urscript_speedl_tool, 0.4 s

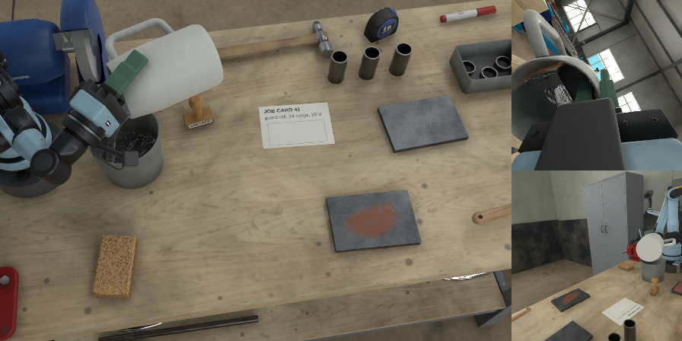R -187 695 591, 59 -23 77, 0 -96 -29, 13. Camera 967, 0 87 49, 100 0 0

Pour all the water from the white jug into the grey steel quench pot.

speedl(in_tool([0.021, 0.035, -0.014, -0.18, 0.12, -0.07]), a=5)
rq_move(254)
